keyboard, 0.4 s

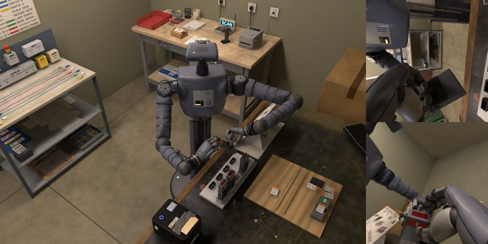R 128 1184 1164, 68 38 62, 39 -91 14, 47, tips 15 16 125, 24 78 126, 6 78 126, -10 40 66, -21 39 60. L 202 1237 1210, -62 70 -35, 43 -7 -90, 3, tips 18 -33 107, 19 -58 109, 7 -45 63, -10 -43 57, -22 -42 51. Base. Camera 2362, -3 66 75, 100 4 0

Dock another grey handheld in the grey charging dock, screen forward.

R> d19 f10 w17 q1 l2 x6 thumb 0 5 0 index 0 -5 0 middle 0 -5 0 L> x3
